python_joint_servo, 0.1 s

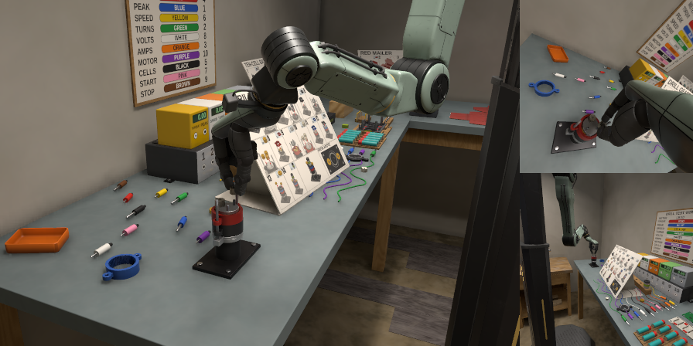R joints -47 6 102 -39 -106 81, 461 228 152, 0 0 -100, 70 -72 0, 2, tips 19 40 149, 21 70 151, 8 52 83, -14 49 74. Torso joints 819. Base. Camera 304 975 443, 14 -93 -34, -99 -15 1
arm.servo_j([-0.821, 0.096, 1.788, -0.674, -1.850, 1.416])
arm.gripper.move(0.002)
arm.move_thumb(0.019, 0.040, 0.149)
arm.move_index(0.021, 0.070, 0.151)
arm.move_middle(0.008, 0.052, 0.083)
arm.move_ring(-0.014, 0.049, 0.074)
torso.move(0.819)
base.move(0.000, 0.000, 0.000)

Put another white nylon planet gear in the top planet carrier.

arm.servo_j([-0.820, 0.085, 1.764, -0.671, -1.810, 1.434])
arm.gripper.move(0.000)
arm.move_thumb(0.020, 0.045, 0.148)
arm.move_index(0.022, 0.065, 0.149)
arm.move_middle(0.008, 0.052, 0.084)
